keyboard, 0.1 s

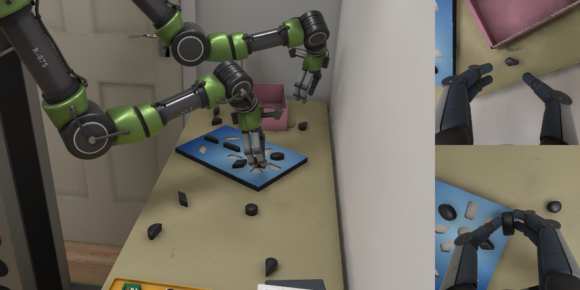R 108 608 1106, 24 96 -15, -29 -8 -95, 16, tips 0 -17 145, 12 16 146, -12 17 147. L 274 563 1438, -14 99 8, 58 2 82, 50, tips 0 35 145, 12 -33 147, -12 -33 146. Base. Camera 1487, 0 46 89, 100 0 0

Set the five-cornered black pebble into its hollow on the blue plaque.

R> d10 f2 w15 k1 e6 x15 L> f14 w2
